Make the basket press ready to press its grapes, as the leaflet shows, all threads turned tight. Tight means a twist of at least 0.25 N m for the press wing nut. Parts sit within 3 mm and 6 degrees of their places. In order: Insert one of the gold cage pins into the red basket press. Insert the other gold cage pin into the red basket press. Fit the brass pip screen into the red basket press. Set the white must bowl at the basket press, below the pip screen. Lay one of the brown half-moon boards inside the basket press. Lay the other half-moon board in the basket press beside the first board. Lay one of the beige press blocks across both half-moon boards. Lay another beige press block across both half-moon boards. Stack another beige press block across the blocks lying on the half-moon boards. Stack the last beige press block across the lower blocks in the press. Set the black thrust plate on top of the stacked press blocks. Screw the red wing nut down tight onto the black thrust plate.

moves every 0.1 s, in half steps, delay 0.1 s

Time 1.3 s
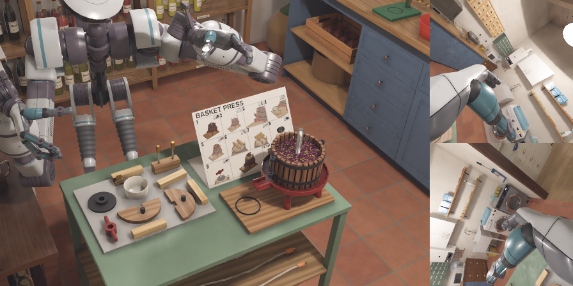C538 R396734570599506491490535407119t521486652i530630654m506630655e346831636 L514707639516506401402494483119t521514652i530370654m506370654e557771731

hold
R500494500 L500494500e492514482
R501482502e487484500 L499482503e479536452
R501464502e481466500 L499466503e465544434
R498450501e479452500 L498452501e465518442
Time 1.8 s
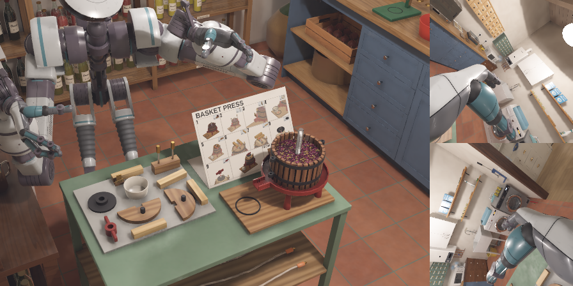C538 R397731571599506491490534407119t521486652i530630654m506630655e345830636 L514704640516506401401494484119t521514652i530370654m506370654e556774727

R496438501497500499500e483442499 L498440501497498499500e472488458
R497438503e483442499 L499438503e478472469
R499444504e486446502 L499446503e480474477
R501448502e489446504 L501450502e478478477
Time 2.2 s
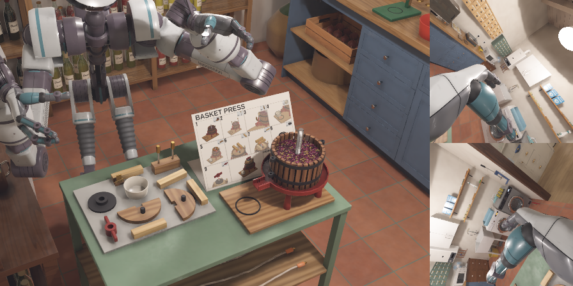C538 R396719571599506491490533406119t521486652i530630654m506630655e341819635 L514692640516505401402495484119t521514652i530370654m506370654e550774717

R502454499e490450507 L500454500e473486475
R500454500e490450509 L500454500e465494467
R500458500e489452512 L500456500e455500464
R497458499e488452514 L499458498e444508455
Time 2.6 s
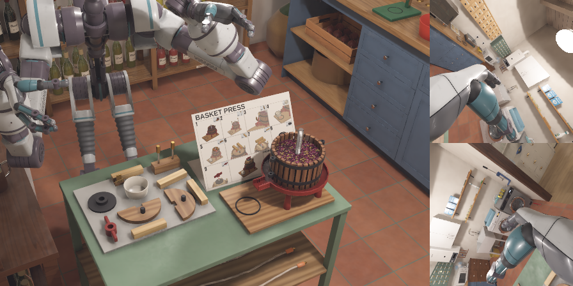C538 R396709571599506491490533406119t521486652i530630654m506630655e339808637 L514682641516505401401495484119t521514652i530370654m506370654e544770712

R499462498e486454517 L499462496e429518447
R499476496e485462526 L500474494e417530450
R501496496503500501500e485480526 L501494491503500501500e412544452
R502508493e488494516 L503510491e432542463
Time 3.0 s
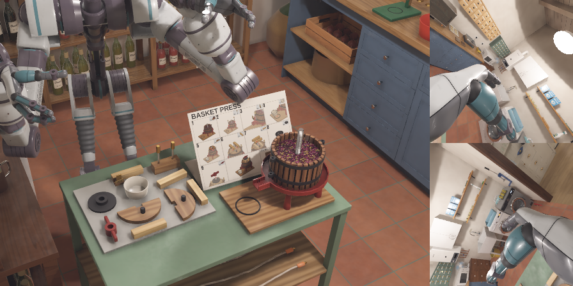C538 R396703571599506491490533406119t521486652i530630654m506630655e337799640 L514675640516505401401495484119t521514652i530370654m506370654e531773702

R503508497 L502510493e466524477
hold
hold
hold
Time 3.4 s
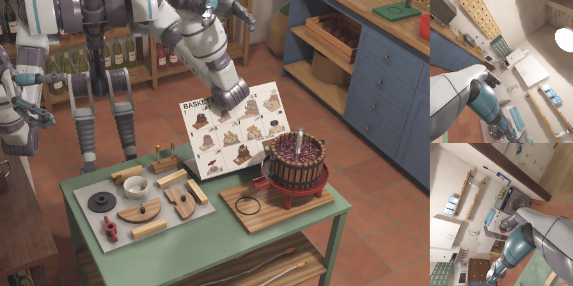C538 R396704570599506491490534407119t521486652i530630654m506630655e335799642 L515677639516506401401494484119t521514652i530370654m506370654e522778698

hold
B500502500
B499506499
B499511499
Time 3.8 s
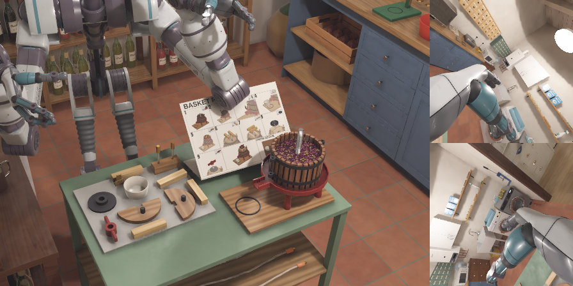C538 R396704570599506491490534407119t521486652i530630654m506630655e335799642 L514677639516506401401494484119t521514652i530370654m506370654e523778698

B499515499
B498519499
R504498501 B498523498
B497527498
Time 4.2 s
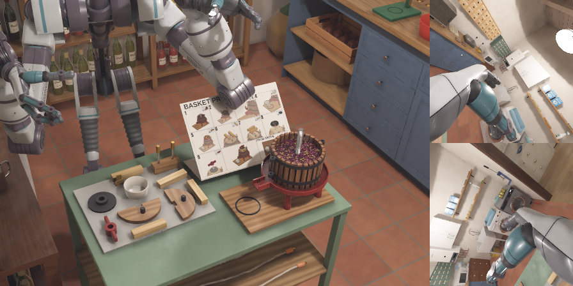C538 R402704573599506491489534407119t521486652i530630654m506630655e340799644 L520677641516506401401494484119t521514652i530370654m506370654e528778699

B497530497
B497532497
B497535497
B497537497
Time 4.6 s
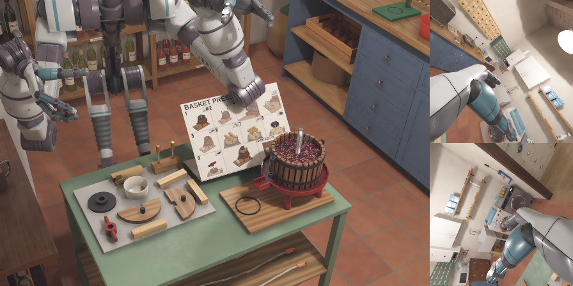C538 R412704577599506490489534407119t521486652i530630654m506630655e350799649 L531677645515506401401494485119t521514652i530370654m506370654e538778702

B496539497
B496540497
B496541497
B496542496
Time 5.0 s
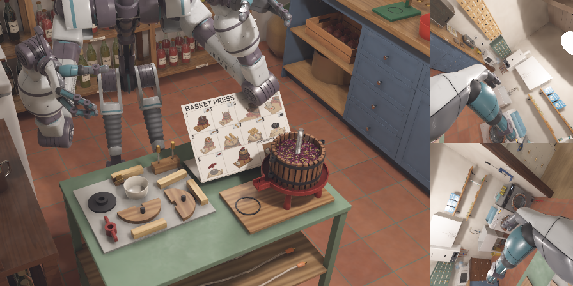C538 R425704582599506489488534407119t521486652i530630654m506630655e363799655 L544677649514506401401494486119t521514652i530370654m506370654e552778707

B496542496
B496541497
B497540497
B497539497
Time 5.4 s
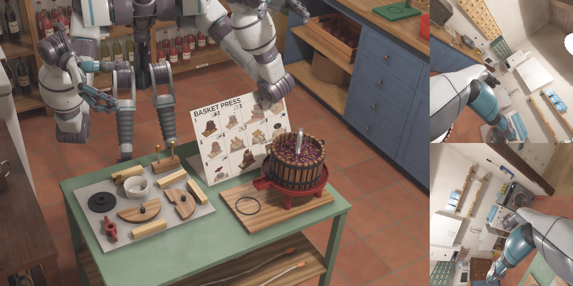C538 R439704588599506488487534407119t521486652i530630654m506630655e378799661 L559677654513506401401494487119t521514652i530370654m506370654e567778711

B497537497
B496534497
B497531497
B497528497
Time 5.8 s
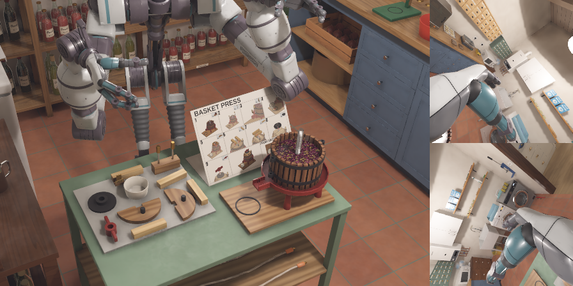C538 R452704593599506488486534407119t521486652i530630654m506630655e391799667 L572677657512506401401494488119t521514652i530370654m506370654e581778715

B498525498
B498522498
B498518499
B498514499
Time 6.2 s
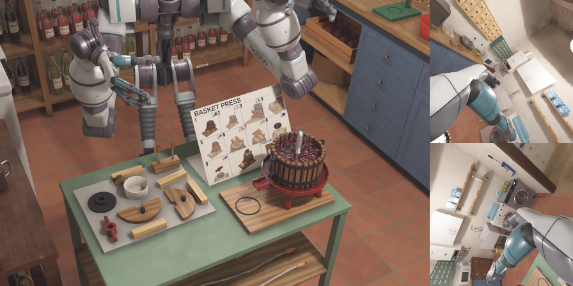C538 R459704596599506487485534407119t521486652i530630654m506630655e400799670 L580677660511506401401494488119t521514652i530370654m506370654e590778717

B499509499
B500505499
hold
hold
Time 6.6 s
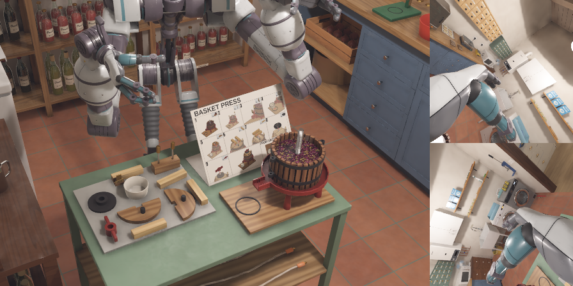C538 R462704598599506487485534407119t521486652i530630654m506630655e404799672 L583677661511506401401494488119t521514652i530370654m506370654e594778719

hold
hold
hold
hold
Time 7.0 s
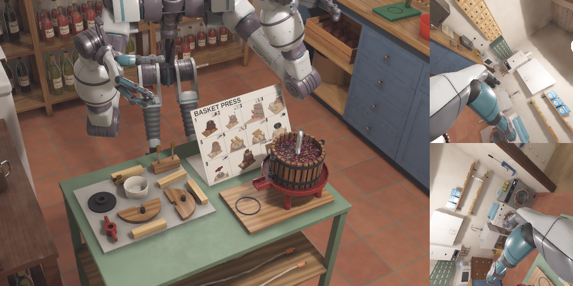C538 R462704597599506487485534407119t521486652i530630654m506630655e404799672 L583677661511506401401494488119t521514652i530370654m506370654e594778718

hold
hold
Le506496505
Le527484521
Le552470540
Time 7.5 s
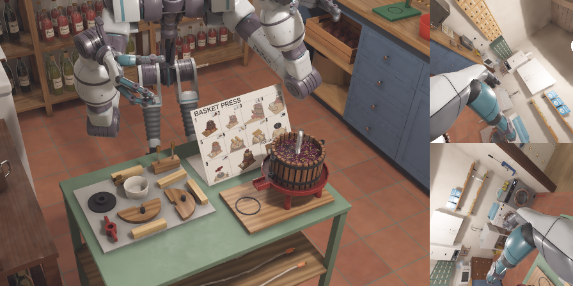C538 R462704597599506487485534407119t521486652i530630654m506630655e404799672 L583677661511506401401494488119t521514652i530370654m506370654e594778719

Le562460550
Le560458552
Le558454553
Le557452554
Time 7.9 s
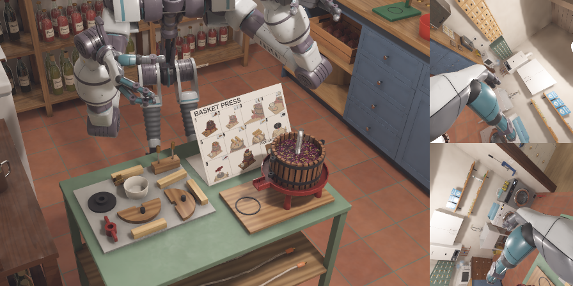C538 R462704597599506487485534407119t521486652i530630654m506630655e404799672 L583677661512505401401494488119t521514652i530370654m506370654e605771727

Le552450553
Le548448552
L501498502e545446551
Le543446551
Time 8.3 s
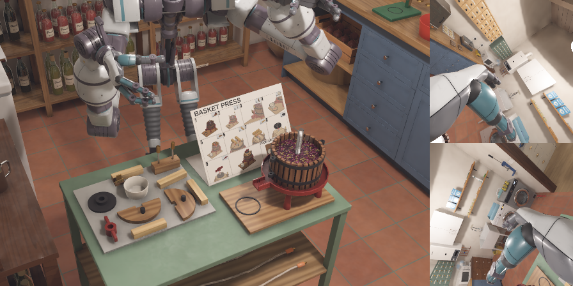C538 R462704597599506487485534407119t521486652i530630654m506630655e404799672 L583677660512505401401494488119t521514652i530370654m506370654e616761738

Le539444551
Le534444550
Le525454540
hold
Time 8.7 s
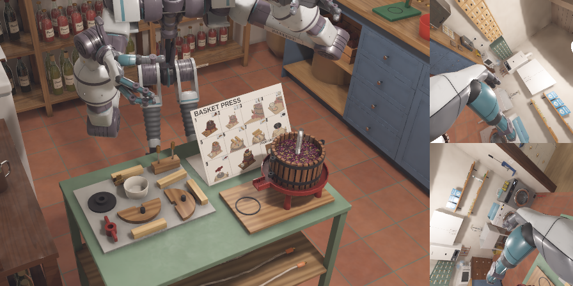C538 R462704597599506487485534407119t521486652i530630654m506630655e404799672 L583677661512506401401494488119t521514652i530370654m506370654e623750748

hold
hold
hold
hold
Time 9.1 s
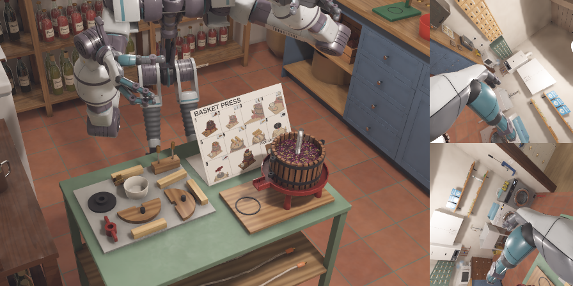C538 R462704597599506487485534407119t521486652i530630654m506630655e404799672 L583677661511506401401494488119t521514652i530370654m506370654e625747750

R515512508495504510500t500501500i500499500m500499500 L507506487508502491500
R534526516490508522500t500504501i500496501m500496500 L513512473517504482500
R553542528484514534500t500507501i500493501m500492500 L522522455526508471500e516482539
R563552535475518541500t500509501i500491501m500490500 L527530445532512463500e516478545
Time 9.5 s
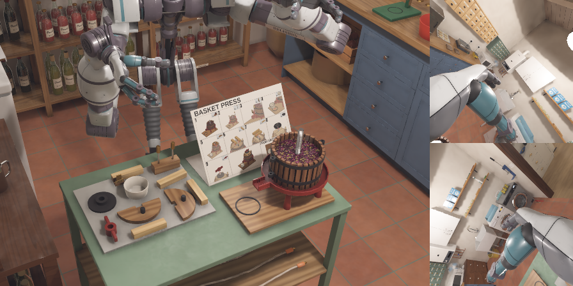C538 R466708599597515483479528406118t521489652i530627654m506628654e403799673 L584679657510513401401503490119t521514652i530370654m506370654e626747752

R563562541466518546500t500510500i500490500m500489500 L533540437539514456500e518478551
R558564545459516549500t500511500i500490500m500489500 L535546432541514451500e516480545
R545560543451510545500t500511500i500490500m500489500 L538550434543516449500
R537562539448504541500t500511500i500490500m500489500 L539558436543518449500
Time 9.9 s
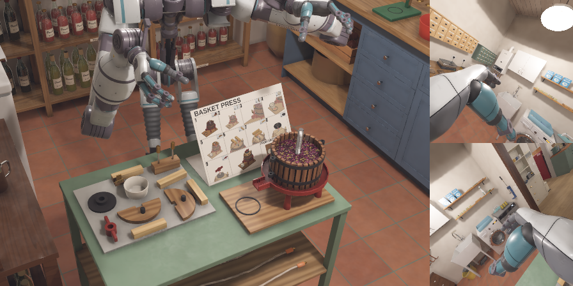C538 R478720607585538464463495407092t522502653i530614655m506614654e397804677 L591688644510536407406534503119t521514652i530370654m506370654e629743760

R528558535447494538500t500511500i500489500m500489500e422538558 L540564441543518451500
R523558535446484536500t500511500i500490500m500489500e402528562 L541570443541520451500
R519564534450474534500t500511500i500489500m500489500e384516564 L542576447542522453500
R518572536454466533500t500510500i500489500m500489500e375500562 L543582451542524453500
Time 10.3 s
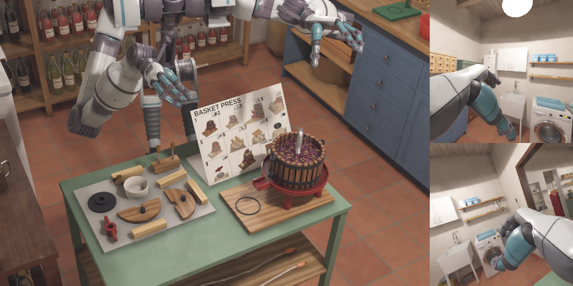C538 R483732613576545452475452416065t522515653i530601655m506600655e382811688 L599702633515558420425559529119t521514652i530370654m506370654e631740767

R513576542458460534500t500509500i500489500m500489500e360476554 L545588457543526455500
R509584548463456535500t500509500i500495500m500495500e349448545 L546596460543528457500
R501590550468454537500t500502500i500495500m500495500e344414530 L546598465542530462500
R493596550475454539500t500502500e348386516 L542600468540532467500
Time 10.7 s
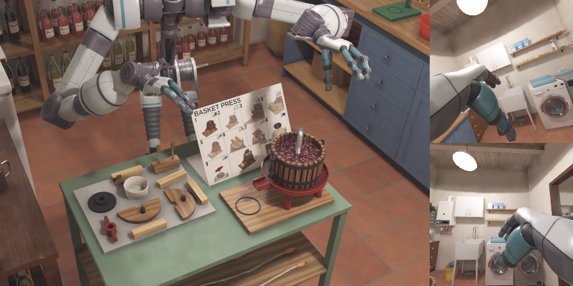C538 R486748623575551458511428432043t522526653i530590655m506589655e356807698 L608720624524574437452565559119t521514652i530370654m506370654e632739771

R483600547483458541500m500499500e360362502 L540604475540534473500
R476602543491462545500t500508499i500494499m500498499e382348491 L542610479539538477500
R471598541496466547500t500502500i500499500m500499500e408344481 L541614485538540486500
R468592537500470548500t500502500i500498500 L539612490535538491500
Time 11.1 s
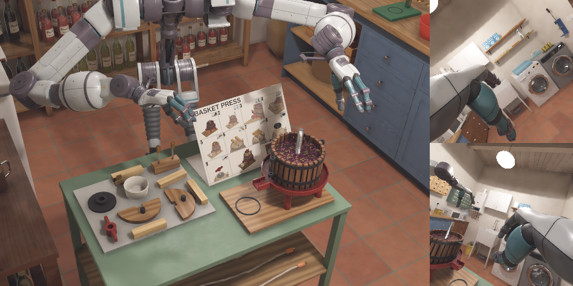C538 R483770633567568470549429449036t522530653i530584654m506587654e330784700 L616742620526585454481552583119t521514652i530370654m506370654e632738774

R476562524503482535500t500499500i500503500 L525578494522526497500
R488524508m500501500 L511532496
hold
R497496499503498501500
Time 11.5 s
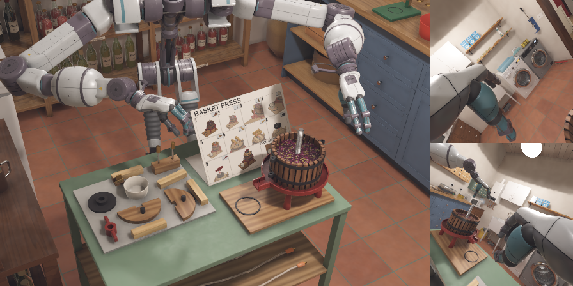C538 R479781638555580476567441455036t522530653i530586654m506587654e322766697 L621755619522590462495540591119t521514652i530370654m506370654e632738774

hold
hold
hold
R500500500
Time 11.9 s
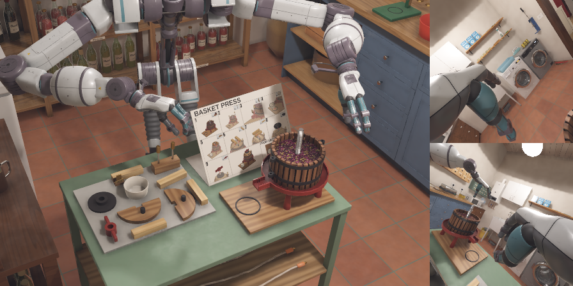C538 R479780638555581477568441456037t522530653i530587654m506587654e322765696 L621755619522590462495540591119t521514652i530370654m506370654e632738775

R497504503501498502500 L500504500503502501500
R484532522502490520500 L513542500514512504500
R468566544505480542500 L527588500525526507500
R455582562507470555500 L538620501533534513500
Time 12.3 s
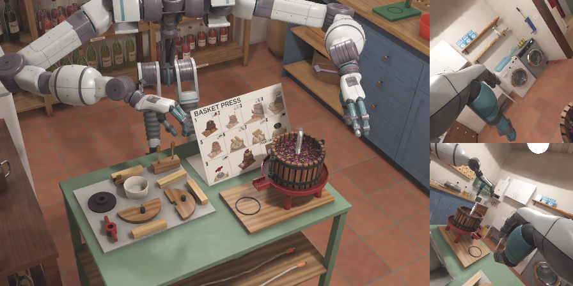C538 R476785641548585480574448458037t522530653i530587654m506587654e321763696 L622760619519592466499535594119t521514652i530370654m506370654e632738774

R449580572510462558500 L540624500535536518500
R444564576510460553500 L537622503536536522500e486526448
R443550572512462546500 L531620505534536523500e480532431
R445538565512466538500 L527612506532536523500e474536418
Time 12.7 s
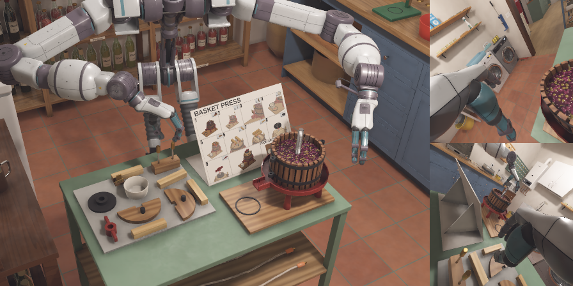C538 R465800655518598492596481478037t522530653i530587654m506587654e319752693 L629785621501599487521513597119t521514652i530370654m506370654e630743767

R451530557512468532500 L521604506532538523500
R470532537508478520500 L519584507527538521500
R488534514 L515562508522536518500
R497534505 L514538510515532514500
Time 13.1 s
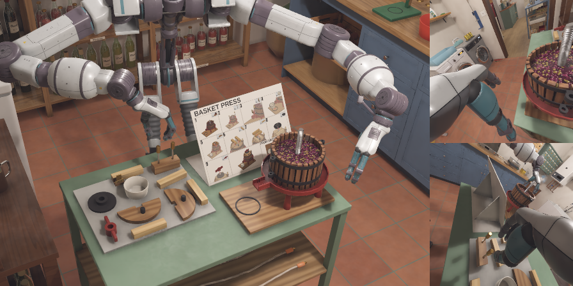C538 R456807665501600499600499495037t522530653i530587654m506587654e319749693 L632804623485598508545499590119t521514652i530370654m506370654e624750749

R498524501 L512520511512528511500
R500512500 L509506508506518506500
R500506500
hold
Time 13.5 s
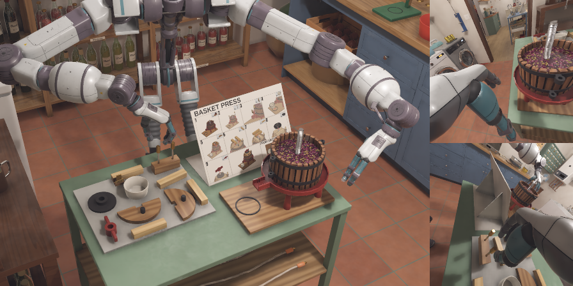C538 R456811665500600500600500495037t522530653i530587654m506587654e320752693 L634808625479596517559499581119t521514652i530370654m506370654e617752735

L500498500
hold
R500508500t500502500i500497500m500497500
R498526501t500504500i500496500m500495500
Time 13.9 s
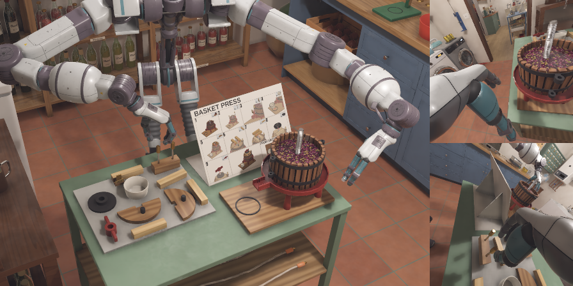C538 R456812665500600499600500495037t522530653i530587654m506587654e320752693 L634808625480596518559498581119t521514652i530370654m506370654e617752735

R497540503i500496500
R497544503t500503500i500496500m500495500
R499536503t500503500i500496500m500495500
R500528500i500496500m500495500
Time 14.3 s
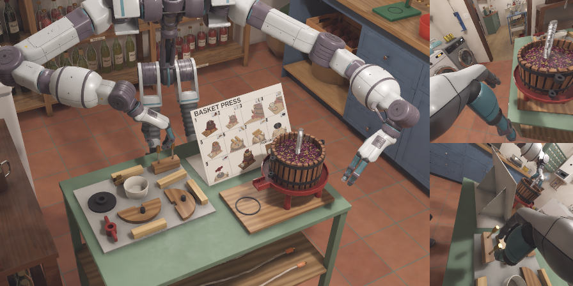C538 R455819666500600500600500495028t522534653i530582654m506581654e320754694 L634808625480596518559498581119t521514652i530370654m506370654e617752735

R499516498500500500500t500503500i500495500m500495500
Rt499503500i500495500m500495500
Rt499503500i500495500m500495500
Rt500503500i500495500m500495500
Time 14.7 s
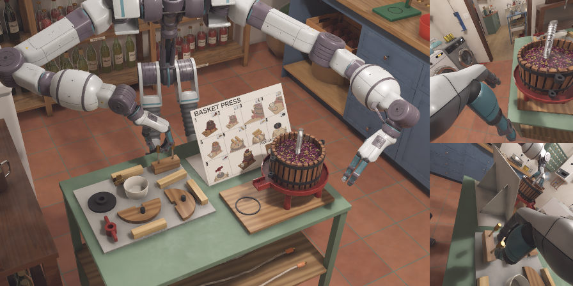C538 R455822666500600500600500495018t521537653i530576655m506575655e320756694 L634808625480596518559498581119t521514652i530370654m506370654e617752735

Rt500504500i500495500m500496500
Rt500504500i500496500
Rt500504500
Rt500501500i500497500m500498500
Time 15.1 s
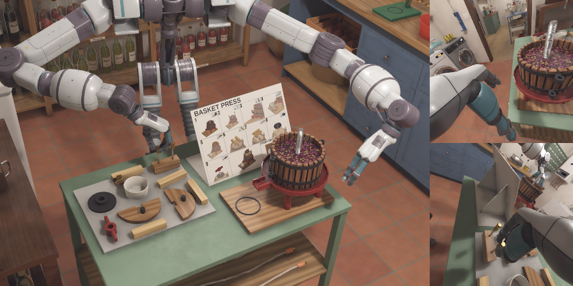C538 R455822666500600500600500495009t521541653i530571655m506570655e320756694 L634808625480596518559498581119t521514652i530370654m506370654e617752735

Rt500499500i500499500m500495500
Rt500502499i500498499m500499499
Rt501510498i500495498m500498499
Rt501515496i500493497m500499498
Rm500497498
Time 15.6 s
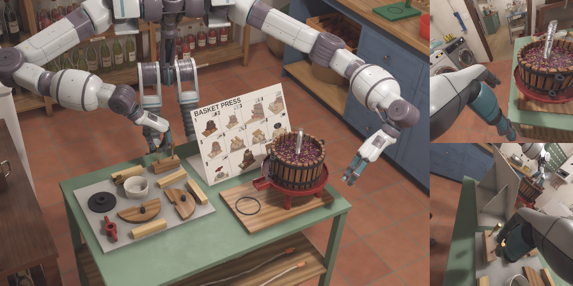C538 R455822666500600500600500495008t521541653i530569654m506569654e320756694 L634808625480596518559498581119t521514652i530370654m506370654e617752735

Ri499492498m500495498
Ri499492498
R500496500
R500474500t501512497i500492497
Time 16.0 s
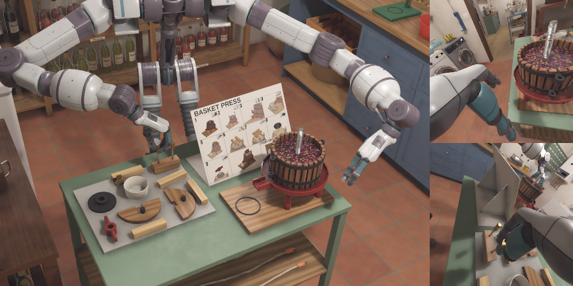C538 R455822666500600500600500495004t521544653i530568655m505569655e320756694 L634808625480596518559498581119t521514652i530370654m506370654e617752735

R500450500e498476494
R502436499t501513496m501495497
R506436500t501514496i499491497m501493497
R530440495t502516495i499490496m501492497
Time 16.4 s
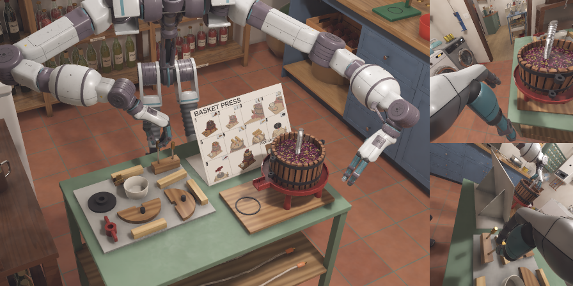C538 R455814665500600500600500495004t521544653i530567654m505569655e319752694 L634808625480596518559498581119t521514652i530370654m506370654e617752735

R560440485499502496500
R592438480494502494500
R609434479491502490500e579512423
R618430482488502487500e585510423
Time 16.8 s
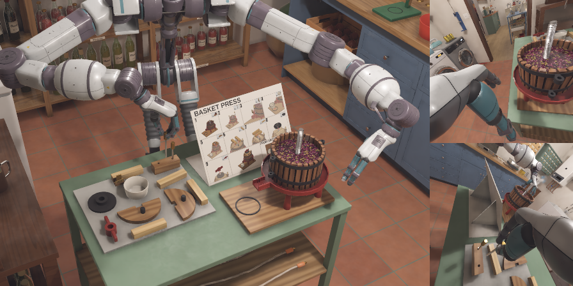C538 R466802663502600498600498494003t521545653i530567654m505569655e327753685 L634808625480596518559497581119t521514652i530370654m506370654e617752735

R617430486486504483500e585510431
R618430488483504480500e588514439
R618434490483504480500e591514442
R621436492483504480500
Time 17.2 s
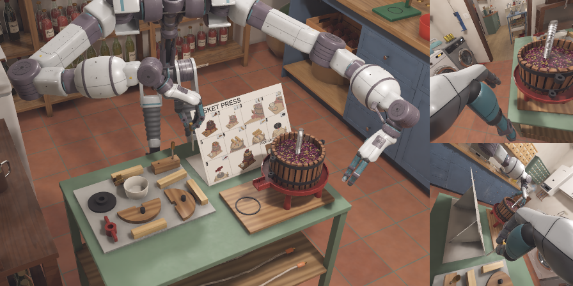C538 R490788660512599489599487492003t521545653i530567654m505569655e344755670 L634808625480596518559497581119t521514652i530370654m506370654e617752735

R623438493484504482500
R626444494487504485500
R628448494492504488500
R632452494496504493500e636494453
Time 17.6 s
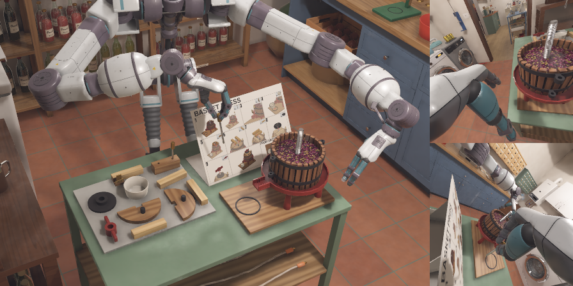C538 R515775658523595480597475491003t521545653i530567654m505569655e366757659 L634808625480596518559497581119t521514652i530370654m506370654e617752735

R634458494499504498500e644482457
R638462492506504505500e652470463
R637468491509504508500e657466472
R641470489512504511500e660458482
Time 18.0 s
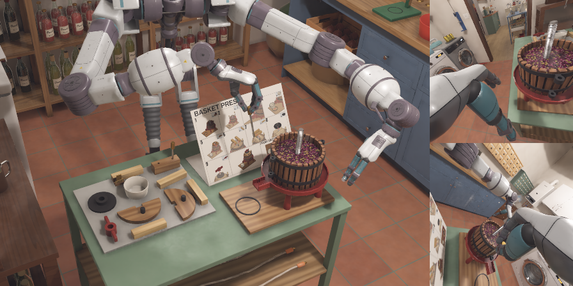C538 R541766657523595480596474489003t521545653i530567654m505569655e395754651 L634808625480596518559497581119t521514652i530370654m506370654e617752735

R641478489512504513500e661456492
R643482489515504514500e661454504
R643488487513504515500e658456518
R644492486512504513500e654458529
